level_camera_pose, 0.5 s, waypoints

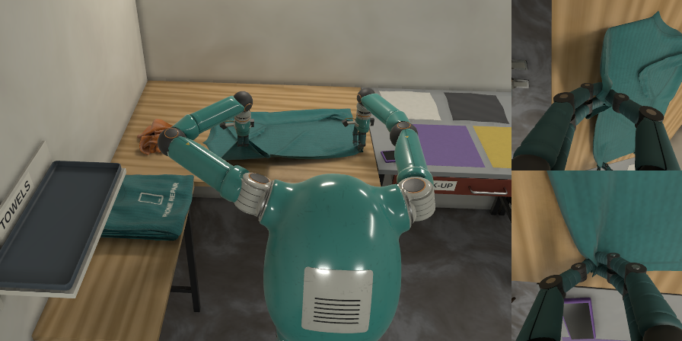R 435 1245 1694, 0 100 0, -10 0 100, 0, tips 0 -12 146, 12 5 147, -12 5 147. L -47 1139 1565, -2 96 28, -9 -28 96, 0, tips 0 19 144, 12 5 144, -12 4 145. Base. Camera 2074, 0 63 78, 100 0 0
R609811673500600500490500600000t500500500i500500500m500500500 L488785641498596528491472596000t500500500i500500500m500500500 B500500500

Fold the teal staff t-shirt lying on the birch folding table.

Rt500527485i500479489m500479489 L488784642497596527491473596000t500495498i500503498m500505498
